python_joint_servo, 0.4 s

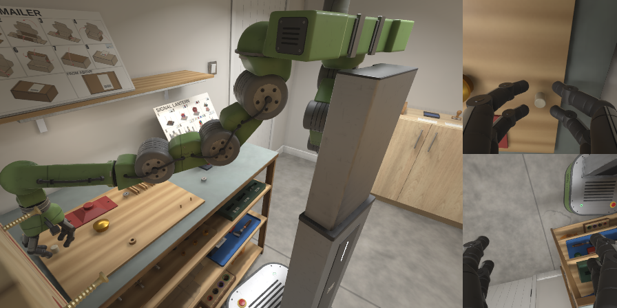R joints 73 -48 76 87 115 154 -48, 164 -461 90, 0 0 -100, 0 100 0, 126, tips 18 -74 147, 18 74 147, -18 74 147, -18 -74 147. L joints 63 40 25 29 148 111 5, 367 718 51, 8 1 -100, -24 97 -1, 29, tips 18 23 146, 18 -22 147, -18 -22 146, -18 22 146. Torso joints 762. Base. Camera -328 650 635, 66 -58 -48, -65 -76 3
right.servo_j([1.266, -0.839, 1.335, 1.511, 2.006, 2.682, -0.831])
right.gripper.move(0.126)
right.move_thumb(0.018, -0.074, 0.147)
right.move_index(0.018, 0.074, 0.147)
right.move_middle(-0.018, 0.074, 0.147)
right.move_ring(-0.018, -0.074, 0.147)
left.servo_j([1.096, 0.690, 0.440, 0.509, 2.580, 1.944, 0.088])
left.gripper.move(0.029)
left.move_thumb(0.018, 0.023, 0.146)
left.move_index(0.018, -0.022, 0.147)
left.move_middle(-0.018, -0.022, 0.146)
left.move_ring(-0.018, 0.022, 0.146)
torso.move(0.762)
base.move(0.000, 0.000, 0.000)

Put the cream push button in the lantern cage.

right.servo_j([1.266, -0.849, 1.351, 1.508, 1.999, 2.690, -0.838])
left.servo_j([1.095, 0.688, 0.437, 0.521, 2.578, 1.946, 0.088])
left.gripper.move(0.030)
left.move_index(0.018, -0.023, 0.147)
torso.move(0.759)
